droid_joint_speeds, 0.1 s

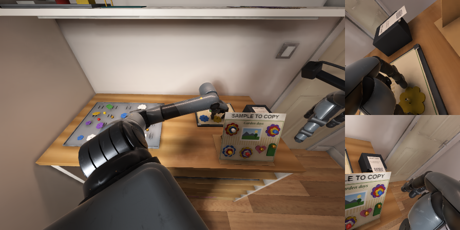R joints 95 50 -57 102 -108 96 -111, 505 13 300, 0 0 -100, 100 0 0, 96, tips 17 -13 122, 29 106 123, 6 107 125, -18 107 121. L joints 19 52 -17 105 50 -65 6, 617 305 32, 5 5 -100, -92 39 -3, 28, tips 17 -16 124, 26 -76 125, 6 -44 75, -13 -40 66. Torso joints 597. Base. Head 54 44. Camera 98 66 535, 42 58 -70, 81 -59 0

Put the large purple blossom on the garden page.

[0.01, -0.01, 0.00, 0.00, 0.00, 0.01, 0.01, 0.00, 0.000, 0.000, 0.000, 0.000, 0.000, 0.000, 0.000, 0.000, 0.000, 0.000, 0.000, 0.000, -0.13, 0.14, 0.20, 0.19, 0.06, -0.12, 0.12, 0.71, -0.001, -0.011, 0.000, 0.000, 0.000, 0.000, 0.000, 0.000, 0.000, 0.000, 0.000, 0.000, 0.000, 0.000, 0.000, 0.00, 0.00, 0.00]
